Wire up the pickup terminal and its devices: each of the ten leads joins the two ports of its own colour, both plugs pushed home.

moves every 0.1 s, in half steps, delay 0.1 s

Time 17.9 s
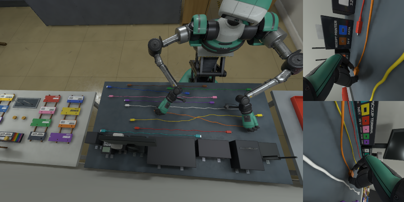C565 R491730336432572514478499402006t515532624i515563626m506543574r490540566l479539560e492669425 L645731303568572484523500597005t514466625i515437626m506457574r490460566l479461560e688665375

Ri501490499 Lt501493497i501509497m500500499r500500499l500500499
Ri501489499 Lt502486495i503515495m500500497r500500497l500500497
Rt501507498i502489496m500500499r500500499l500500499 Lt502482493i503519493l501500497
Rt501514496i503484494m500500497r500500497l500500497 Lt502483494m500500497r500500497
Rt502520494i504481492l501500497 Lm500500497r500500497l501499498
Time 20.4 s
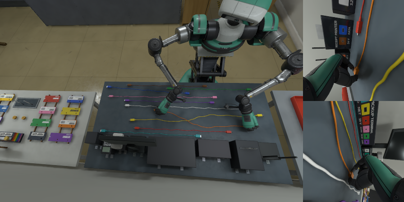C565 R491731337432572515478499402009t514529624i515564626m506544569r490540561l478540554e492669425 L645731303568572484523500597003t514464624i515439626m507455563r489458556l478458551e688665375

Ri501494500
Rt501504500i501494500
Ri500496498
Rt501509497i501490496m500500497r500501498l500500498
Rt501515495i502486494r500500497
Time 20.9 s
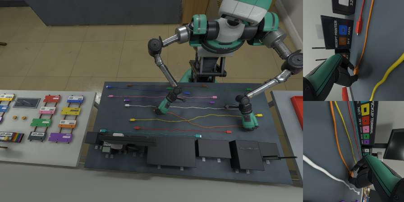C565 R491730336432572515478500402004t515532625i516560626m506544575r490540566l479539559e492668425 L645731303568572484523500597003t514464624i515439626m507455563r489458556l478458551e688665375

Rt501509497i502492498m500500497l501500497
R500500500t500507498i501494498m500500497r500500497
Rm500500497r500500497l501501497
Rm500500497
Rt501506498i501493498m500500497r500500497l500500498
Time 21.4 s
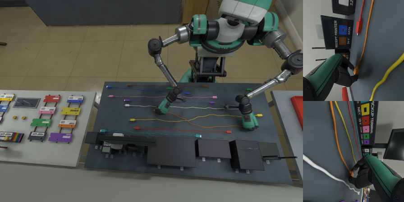C565 R491730336433572515478500402003t515533624i516560625m506544570r490540562l479539556e492668425 L645731303568572484523500597003t514464624i515439626m507455563r489458556l478458551e688665375

Rm500500497l500500498
R500496500 L500498500
R500488500m500500497r499501498 L500490500
R502474500t501507498l500501499 L500476500
R502460500 L500460502t501489497i502513496m500500499r500499500
R506452499500496500500 L500450502500502500500t501494498i501509497
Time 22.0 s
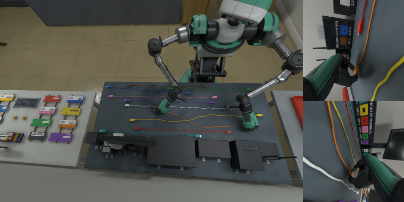C565 R491728336432572515478500402004t515533624i516560625m507544565r490540558l479540553e492668426 L645729303568572484523500597003t514464624i515439626m507455563r489458556l478458551e688665375

R515450494500490500500m500501499r500502499l500501499 L500448498500506500500
R528454488500484500500 L501454496500514500500t501493498m500500501
R543466483500476500500e500486500 L501464496500520500500t501491498i501508498e527474510
R553476476500468500500 L501474496500526500500
R559480473500462500500 L501478494500530500500
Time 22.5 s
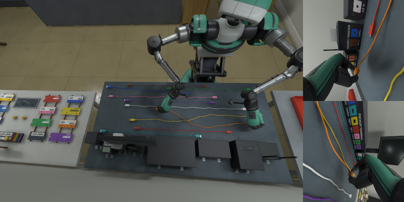C565 R497717334431572507489500401004t515533624i516560625m507545564r490542557l478542551e491665427 L645718302566572478532500595004t514466624i516440625m507455563r490457556l478458551e693659377

R563484474500462500500 L501482494500532500500
R565486474500462500500 L501482492500532500500
R563488472500460500500 L501484492500532500500
R561488472500460500500 L503486492500532500500
R561490472500460500500t501508498 L503488492500532500500
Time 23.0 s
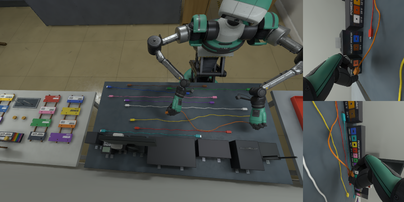C565 R513713326432572484523500403004t515533624i516560625m507545564r490542557l478542551e492664426 L645713300558572461557500582004t514465625i515439626m507455563r490457556l478458551e702656381

R561492474500462500500t501507498e506492489 L501490492500532500500e533492520
R561494474500460500500t501509498i501492498m500500499r500501499e506490487 L501492492500532502500e529492519
R559494471500460498500t501507498i501493498 L501496492500532502500e527496519
R559498471500460498500t501508498i501492498 L503498492500532500500i501510497e524500516
R559496471498462500500t501510497i501490496 L503498492500532500500i501509497e522498516
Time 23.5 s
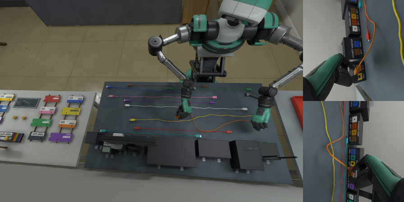C565 R529711317442572462555501417004t515533624i516560625m507545563r490543556l478542551e493663422 L645711297544572446578500563004t514465625i515439626m507455563r490457556l478458551e710655386

R559498471498462500500t501512497i502488496 L503498492500532500500e520494515
R560496469500460500500t501513496i502487495 L504496490500532500500
R559498471500460498500t501512496i502489496 L501498492500534500500
R559498471500460498500t502513496i502487496 L503498492500534500500
R559498471500460500500t502515495i502486495 L503498492500532500500t502489497i502511497
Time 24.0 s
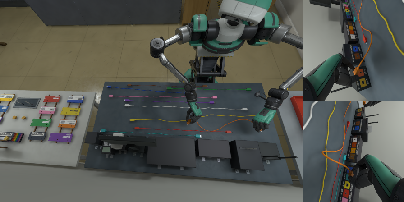C565 R545710309459572444581500441004t515533624i516559625m507545563r490543556l478542551e497661416 L644711295527572436593499538004t514465625i515439625m507455563r490457556l478458551e714654389

R559496471500460500500t502516495i502484495 L504496490500532500500t501491497i501509497m500500499
R559496471500462500500i503484494 L504498488500532500500t501492498i501508498
R558496469498462500500 L504496488500532500500
R555498471498462500500 L502498490500530500500m500500501
R549498474500466500500 L501498492500528500500t501490497i501510497
